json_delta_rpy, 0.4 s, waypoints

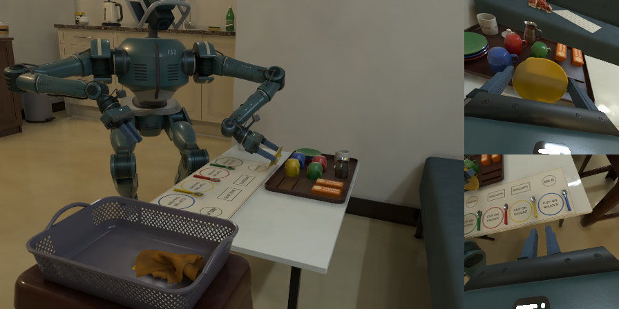R 467 -116 176, 45 54 -71, 77 -64 0, 17. L 446 405 86, 51 76 -41, 83 -55 1, 107. Base. Camera 1752 -201 543, -90 30 -31, 30 95 4

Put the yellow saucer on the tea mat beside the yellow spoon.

{"right": {"position": {"x": 0.1, "y": -0.1, "z": -0.1}}, "left": {"position": {"x": 13.0, "y": -105.3, "z": 7.5}, "rotation": {"roll": -20.9, "pitch": 4.4, "yaw": 17.4}, "grip": 0.88}, "base": {"forward": 0.0, "left": -0.1, "turn_left": 0.0}}
